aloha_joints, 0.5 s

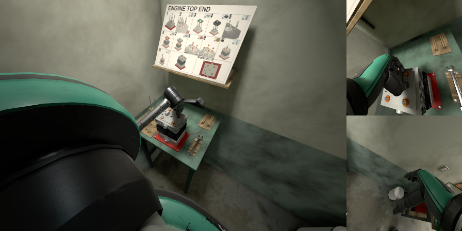R joints 18 73 28 112 78 -103 14, 378 -440 493, 0 0 -100, 100 0 0, 96, tips 15 -12 123, 21 106 124, 4 106 125, -13 107 122, -28 104 102. L joints -2 29 2 125 6 -92 42, 417 342 188, 0 1 -100, -83 -55 0, 2, tips 17 -34 106, 18 -58 107, 6 -44 69, -10 -40 61, -21 -40 55. Torso joints 405. Base. Head 43 45. Camera 64 55 640, 51 48 -71, 68 -73 -1
[-0.040, 0.515, 0.042, 2.179, 0.110, -1.612, 0.738, 0.02, 0.017, -0.034, 0.106, 0.018, -0.058, 0.107, 0.006, -0.044, 0.069, -0.010, -0.040, 0.061, -0.021, -0.040, 0.055, 0.315, 1.272, 0.489, 1.960, 1.356, -1.797, 0.244, 1.00, 0.015, -0.012, 0.123, 0.021, 0.106, 0.124, 0.004, 0.106, 0.125, -0.013, 0.107, 0.122, -0.028, 0.104, 0.102, 0.405, 0.000, 0.000, 0.000, 0.751, 0.784]

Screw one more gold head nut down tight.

[-0.125, 0.773, 0.209, 2.010, 0.983, -1.262, -0.234, 0.00, 0.018, -0.038, 0.103, 0.019, -0.052, 0.104, 0.006, -0.045, 0.063, -0.010, -0.042, 0.057, -0.021, -0.041, 0.051, 0.314, 1.270, 0.489, 1.960, 1.354, -1.796, 0.243, 1.00, 0.015, -0.012, 0.123, 0.021, 0.106, 0.124, 0.004, 0.106, 0.125, -0.013, 0.107, 0.122, -0.028, 0.104, 0.102, 0.405, 0.000, 0.000, 0.000, 0.751, 0.784]
